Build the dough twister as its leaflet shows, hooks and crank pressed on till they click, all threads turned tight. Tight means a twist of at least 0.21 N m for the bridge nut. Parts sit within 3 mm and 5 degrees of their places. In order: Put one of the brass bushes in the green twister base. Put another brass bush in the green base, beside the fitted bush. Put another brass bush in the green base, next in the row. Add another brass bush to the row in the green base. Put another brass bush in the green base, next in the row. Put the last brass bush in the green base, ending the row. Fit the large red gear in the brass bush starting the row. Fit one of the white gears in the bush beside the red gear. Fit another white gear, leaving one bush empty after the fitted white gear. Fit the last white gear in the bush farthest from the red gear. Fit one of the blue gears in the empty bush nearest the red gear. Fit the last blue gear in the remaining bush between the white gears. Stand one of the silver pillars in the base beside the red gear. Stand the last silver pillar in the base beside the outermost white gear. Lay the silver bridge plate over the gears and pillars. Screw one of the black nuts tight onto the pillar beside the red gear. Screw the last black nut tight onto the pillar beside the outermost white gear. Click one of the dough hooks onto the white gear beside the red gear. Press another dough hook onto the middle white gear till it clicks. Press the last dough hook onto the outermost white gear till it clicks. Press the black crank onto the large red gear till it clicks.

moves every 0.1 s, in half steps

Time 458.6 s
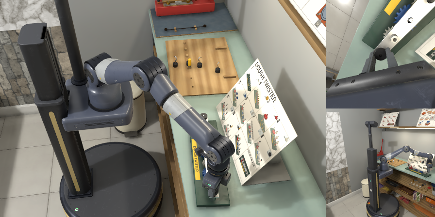C545 R544773419500600500554500584029e490687478

hold
R501500502499500498510
hold
hold
hold
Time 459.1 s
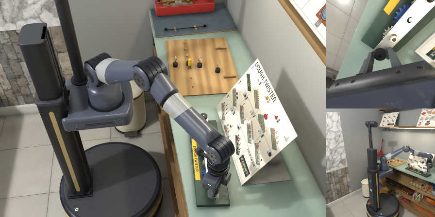C545 R544774419500600500554500584039e490686478

R498496501500476500500
R498496501500434500500
R498498501500404500500
R498498501500398500500
